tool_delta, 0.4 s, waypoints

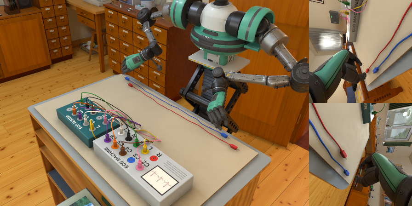R -147 723 1413, -47 72 51, -74 -1 -67, 15, tips 16 26 124, 15 67 126, 6 44 74, -10 40 66, -21 40 59. L 298 719 927, 46 73 -50, 73 1 69, 15, tips 15 -26 124, 15 -67 125, 6 -43 74, -10 -40 66, -22 -39 59. Camera 1613, 1 55 83, 100 -2 0

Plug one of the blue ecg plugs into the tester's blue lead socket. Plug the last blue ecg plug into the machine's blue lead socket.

R515486515501499500501t500500500i500500500m500500500r500500500l500500500 L515516517500499501501t500500500i500500500m500500500l500500499
